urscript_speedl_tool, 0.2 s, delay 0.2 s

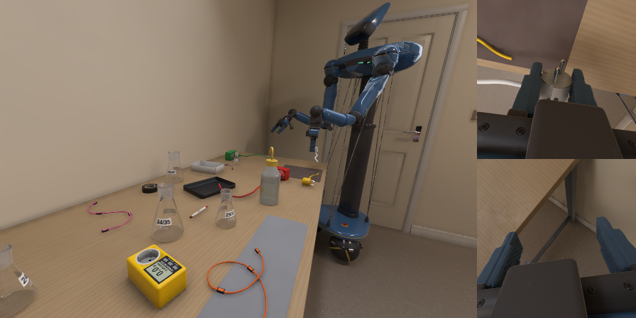R 322 137 1711, -66 71 -26, -37 0 93, 94. L 460 196 1198, 1 100 -1, 38 0 92, 36. Base. Camera 324, 1 22 97, 100 -4 0

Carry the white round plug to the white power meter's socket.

speedl(in_tool([-0.003, -0.092, -0.006, 0.45, 0.36, 0.45]), a=5) # right
rq_move(73) # right
speedl(in_tool([0.143, 0.162, -0.037, -0.29, 0.03, -0.93]), a=5) # left
rq_move(185) # left
set_base([0.000, 0.000, 0.00])
